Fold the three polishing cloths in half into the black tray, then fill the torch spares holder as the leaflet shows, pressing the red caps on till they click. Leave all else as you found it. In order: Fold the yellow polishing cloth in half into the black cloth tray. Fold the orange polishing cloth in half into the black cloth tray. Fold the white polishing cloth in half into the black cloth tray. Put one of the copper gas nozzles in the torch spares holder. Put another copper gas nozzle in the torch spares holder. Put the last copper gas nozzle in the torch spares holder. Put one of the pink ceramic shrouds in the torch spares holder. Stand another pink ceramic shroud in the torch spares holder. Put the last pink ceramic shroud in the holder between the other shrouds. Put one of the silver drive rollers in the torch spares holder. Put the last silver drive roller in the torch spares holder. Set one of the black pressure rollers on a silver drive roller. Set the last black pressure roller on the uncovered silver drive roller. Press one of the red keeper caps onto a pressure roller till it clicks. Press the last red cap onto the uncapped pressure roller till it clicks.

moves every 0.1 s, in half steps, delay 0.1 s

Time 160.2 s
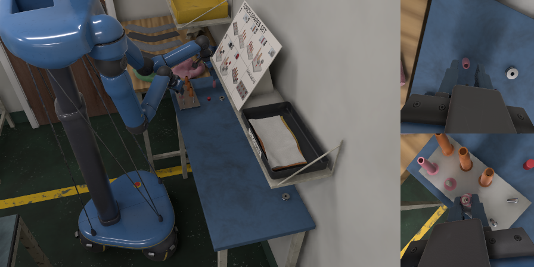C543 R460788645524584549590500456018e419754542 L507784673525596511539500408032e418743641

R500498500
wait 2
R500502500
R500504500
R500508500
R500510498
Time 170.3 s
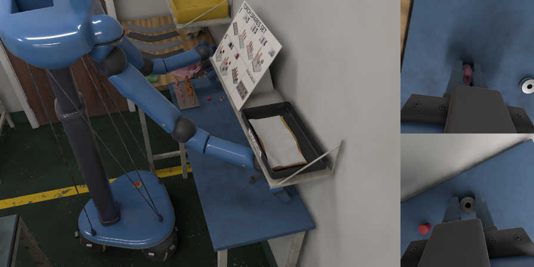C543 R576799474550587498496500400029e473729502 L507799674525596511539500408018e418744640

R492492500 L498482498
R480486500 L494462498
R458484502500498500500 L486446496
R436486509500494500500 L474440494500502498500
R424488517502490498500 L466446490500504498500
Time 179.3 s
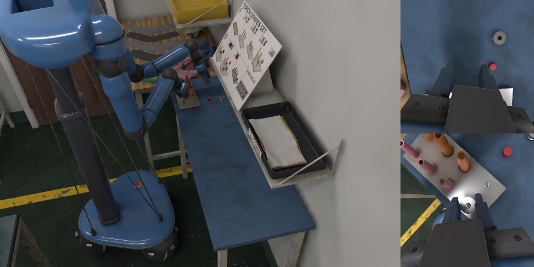C543 R465786632520587546591500459029e419755535 L498783661533594501501500400045e406750636

hold
hold
R498500500
R498502498
R500504498
R500506500
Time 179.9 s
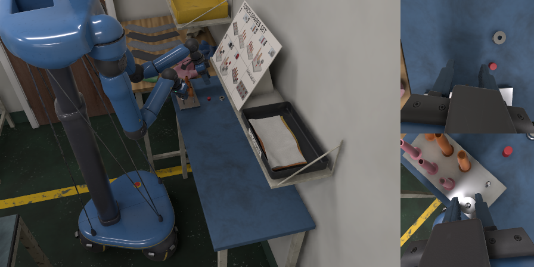C543 R465786632520586546591500459029e418755535 L498782661533594501501500400045e406750636

R498510500
R498510500
R500510500
R500510500
R500510498
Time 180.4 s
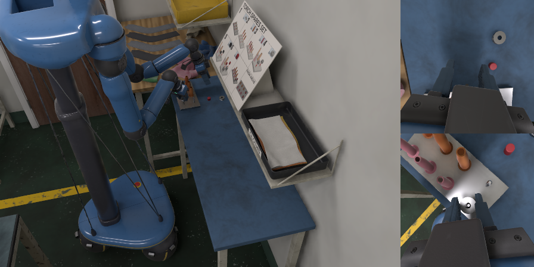C543 R465789632520586546591500459029e418755535 L498782661533594501501500400045e406750636

R500508498
R500508500
R500508500
R500510500
R500510500
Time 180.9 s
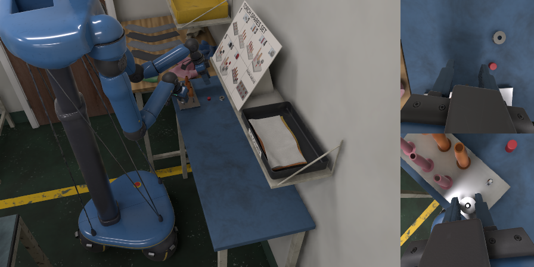C543 R465792632520586546591500459029e418755534 L498782661533594501501500400045e406750636

R500510500
R500508500
R500508500
R498510500
R498508500
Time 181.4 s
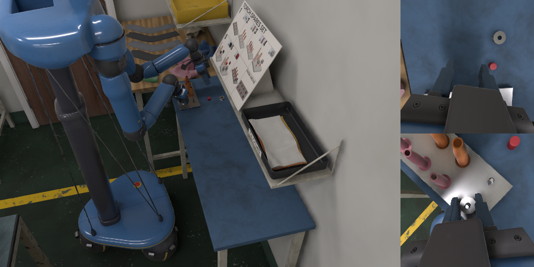C543 R465795632520587546591500459029e418755534 L498782661533594501501500400045e406750636

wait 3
R500498500500500500515
hold
hold
R500500500
hold
hold
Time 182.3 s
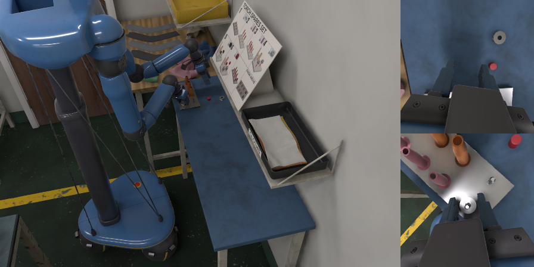C543 R465795632520587546591500459043e418755534 L498782661533594501501500400045e406750636

R500490496 L500500500
R498470492 L502500500
R502458478500502500500 L504502498
R514456456500504500500 L504502494
R527466438498506500503 L504502494
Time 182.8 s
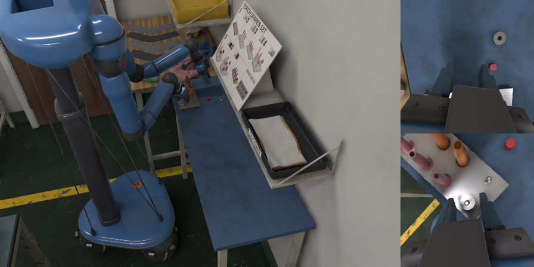C543 R465790629521586546591500459044e417755533 L499783661533594501501500400045e406749636

R537478426498510500500 L506502494
R543490422500512500500 L508502494
R547498425500512500500 L508502494
R549500427500512500500 L508502492
R551502429500514500500 L508502492500500498500
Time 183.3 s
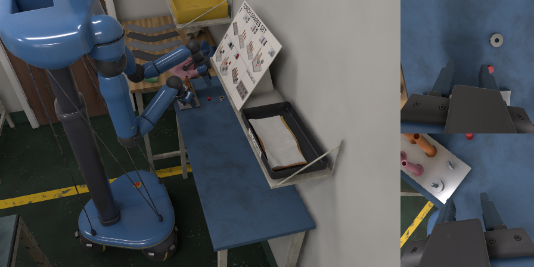C543 R475784610524587544587500451047e413756524 L500784659533594501501500400045e407749635

R555502431500514498500 L506502492
R559504431498514498500 L506502492
R561504431498514500500 L508500492
R561504433500514500500 L510500492
R561504435500516500500 L510502492498500500500
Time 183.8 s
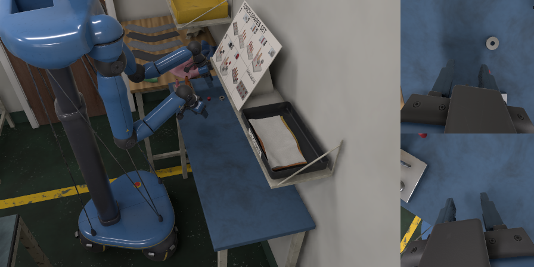C543 R491785590530587540580500440047e410756522 L502784657534594501501500400045e408749635

R561504437498516500500 L512502490
R561506437498514498500 L512502488
R561508435500516498500 L512504488
R563510435500516500500 L514506486
R565514437498516500500 L518508486
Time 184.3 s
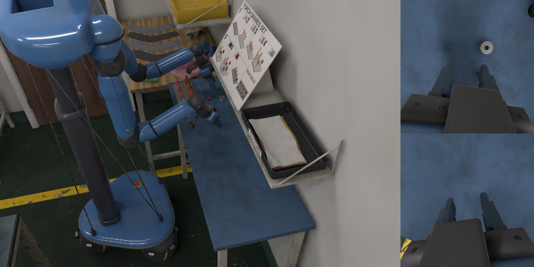C543 R508787572535587536571500429047e414756525 L506785654534594500501499400045e410748634

R567516439498518500500 L518510484
R567516443500518500500 L518510482
R567516449500516498500 L520512482
R572516455498514498500 L520512482
R574516463498512500500 L520516482
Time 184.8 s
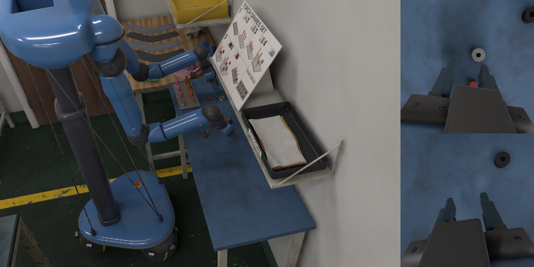C543 R526791556540587530559501419047e425755526 L511788649534594500501500400045e414747633

R578514471500512500500 L522524480
R570512481500510500500 L520524482
R552508491 L514518488
R530504496 L506510494
R510500498500502498500 L500504498
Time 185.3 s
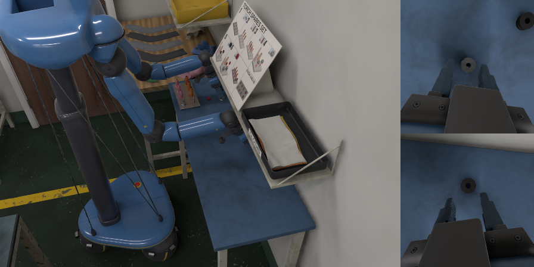C543 R545795550542587526552501414047e441751527 L516794644534594500501500400045e417745632

R500498500
hold
hold
R504502502 L502504498
R508504506 L502506498
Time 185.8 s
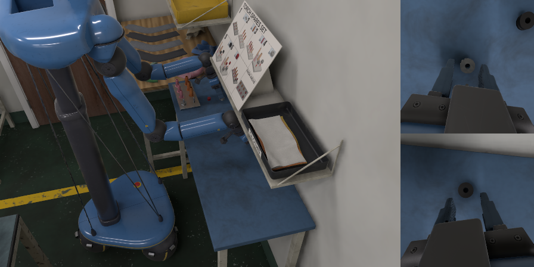C543 R547795549543587526551500414047e442751527 L516794644534594500501499400045e417745632

R512506510 L504510498
R516508512 L504514500
R518510512 L504516498502500500500
R516510512 L504514498
R512506510 L504510498
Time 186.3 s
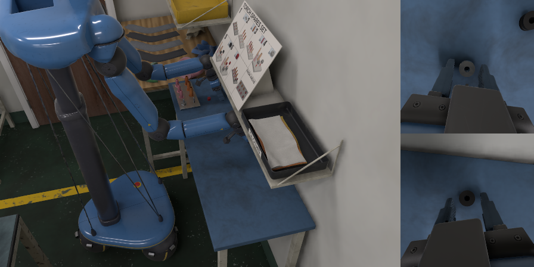C543 R550798552543587526551500414047e445749528 L517798644534594500501500400045e418745632

R508504506 L502508500
hold
L500500500
R500498500500500500496 L500498500500500500496
hold
R500500500500500500496 L500500500500500500496
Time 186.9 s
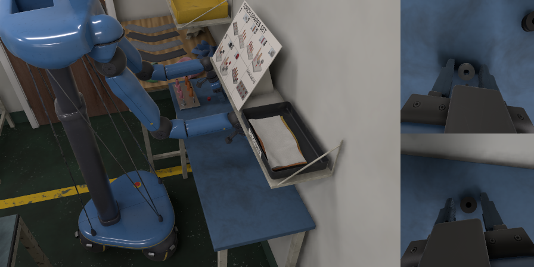C543 R552799553543587526551500414047e448749528 L518799644534594501501500400045e419744631

R500500500500500500496
L500500500500500500496
R498500500500500500496
L498498498500500500496
hold
